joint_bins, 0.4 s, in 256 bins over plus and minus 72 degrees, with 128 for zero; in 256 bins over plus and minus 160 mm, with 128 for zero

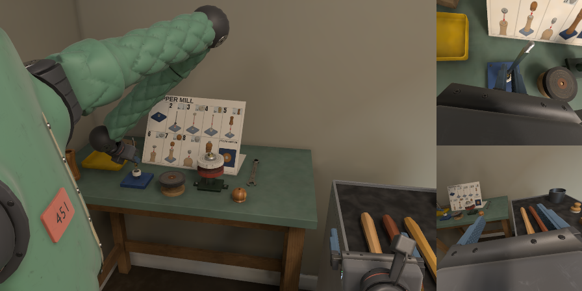R joints 10 14 -17 127 -113 55 -38, 649 16 289, 42 91 -7, 91 -41 8, 110. L joints 105 39 127 127 152 77 -139, 214 816 97, 43 56 -71, 79 -61 0, 11. Torso joints 833. Base. Camera 273 -435 721, 19 89 -42, 98 -21 -1

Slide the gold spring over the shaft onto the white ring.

128 128 128 128 128 128 128 255 126 130 132 126 130 128 126 19 128 128 128 128
